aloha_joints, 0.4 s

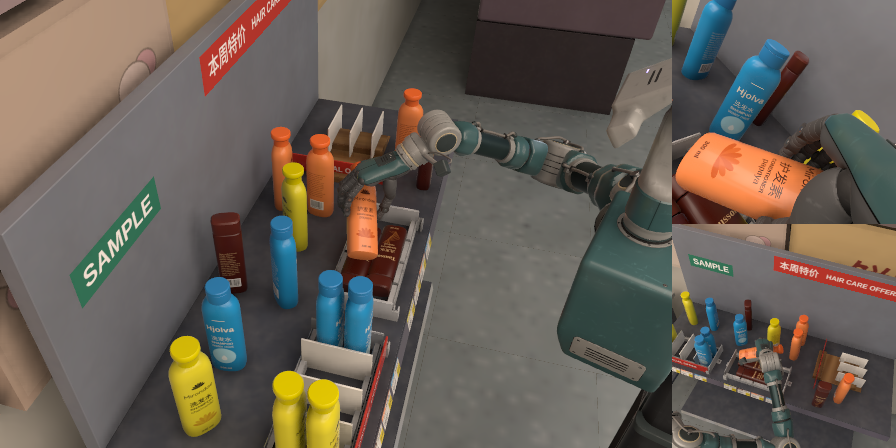R joints 52 47 -43 113 69 -61 9, 553 -64 151, 14 25 -96, 71 65 27, 55, tips 16 13 125, 21 83 125, 4 83 125, -13 82 122, -28 89 109. Torso joints 673. Base. Camera 66 802 975, 41 -64 -65, -84 -55 1
[0.904, 0.822, -0.748, 1.964, 1.199, -1.068, 0.165, 0.58, 0.016, 0.013, 0.125, 0.021, 0.083, 0.125, 0.004, 0.083, 0.125, -0.013, 0.082, 0.122, -0.028, 0.089, 0.109, 0.673, 0.000, 0.000, 0.000]

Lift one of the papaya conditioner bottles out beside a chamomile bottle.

[0.969, 0.763, -0.818, 1.938, 1.173, -0.956, -0.346, 0.42, 0.016, 0.041, 0.119, 0.020, 0.066, 0.123, 0.004, 0.074, 0.124, -0.013, 0.079, 0.121, -0.027, 0.088, 0.109, 0.673, 0.000, 0.000, 0.000]
